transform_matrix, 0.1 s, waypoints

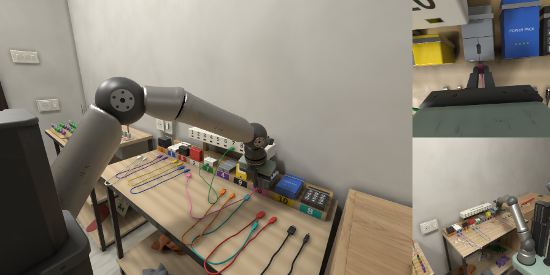R -158 -604 51, 0 -37 -93, -100 -1 0, 12. Base. Camera -393 -30 423, 62 -72 -31, -76 -65 2
matrix: 0.011 -1.000 0.001 -0.158 -0.931 -0.010 -0.366 -0.604 0.366 0.003 -0.931 0.051; gripper: 0.012
base: 0.000 0.000 0.000

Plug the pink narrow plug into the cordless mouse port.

matrix: 0.011 -1.000 -0.001 -0.159 -0.927 -0.009 -0.375 -0.610 0.375 0.005 -0.927 0.050; gripper: 0.000
